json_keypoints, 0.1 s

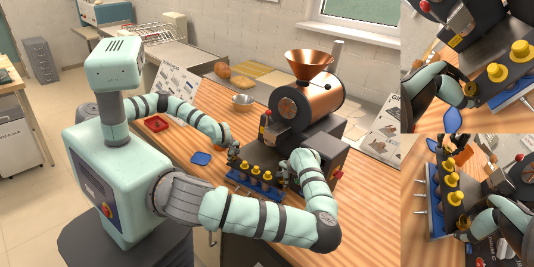R 504 -251 126, -1 -2 -100, 64 77 -2, 22, tips 12 15 104, 13 62 105, 6 37 60. L 477 -31 126, -1 -1 -100, -98 -19 1, 21, tips 12 -16 104, 13 -63 105, 6 -37 59. Base. Camera -247 -559 870, 58 58 -57, 70 -71 -1
{"right": {"points": [505.3, -248.7, 245.9, 490.8, -267.0, 126.3, 517.6, -235.0, 125.5], "thumb": [12.2, 15.3, 104.3], "index": [13.0, 62.3, 104.9], "middle": [5.5, 37.0, 60.0]}, "left": {"points": [478.6, -29.1, 246.2, 457.2, -34.6, 126.5, 497.3, -26.9, 125.9], "thumb": [12.3, -16.3, 104.1], "index": [12.7, -62.8, 105.2], "middle": [5.6, -36.7, 58.9]}, "base": [0.0, 0.0, 0.000]}

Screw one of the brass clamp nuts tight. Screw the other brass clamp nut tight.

{"right": {"points": [506.0, -249.7, 247.1, 501.5, -270.1, 127.3, 509.8, -231.1, 126.9], "thumb": [13.2, 17.3, 104.2], "index": [13.0, 61.3, 104.9], "middle": [5.5, 36.4, 62.4]}, "left": {"points": [478.4, -31.5, 246.6, 462.7, -43.3, 126.6, 493.4, -19.0, 126.5], "thumb": [12.3, -18.3, 104.1], "index": [12.7, -60.8, 105.2], "middle": [5.6, -36.6, 62.4]}, "base": [-0.1, 0.0, 0.000]}
